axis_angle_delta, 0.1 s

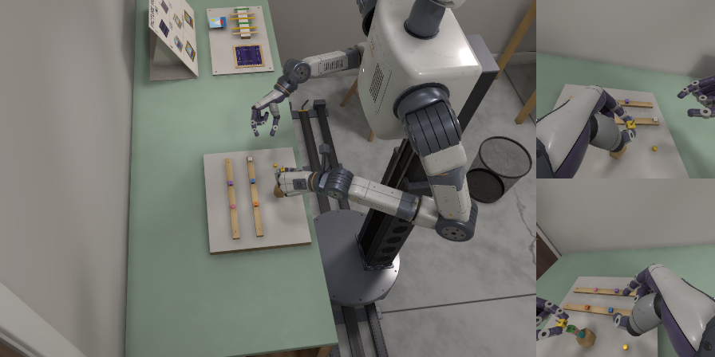R 378 -135 190, 8 74 -67, 99 -11 -1, 20, tips 15 22 124, 15 71 126, 6 43 74, -10 40 66, -21 39 60. L 339 4 162, 15 -75 -64, -98 -19 0, 3, tips 15 -33 124, 16 -57 126, 6 -45 64, -10 -43 57, -22 -42 51. Base. Camera 541 828 1388, -10 -55 -83, -99 14 3

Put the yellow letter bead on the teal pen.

right position: 0.0 0.0 0.0; gripper: 2.0; thumb: 0.0 0.0 0.0; index: 0.0 0.0 0.0; middle: 0.0 0.0 0.0; ring: 0.0 0.0 0.0; little: 0.1 0.0 -0.1
left position: 0.1 0.2 -1.7; gripper: 0.0; thumb: 0.1 -0.7 -0.2; index: 0.1 0.9 -0.3; middle: 0.0 0.0 -0.1; ring: 0.0 0.0 0.0; little: 0.1 0.1 0.1
base: 0.0 0.0 0.0
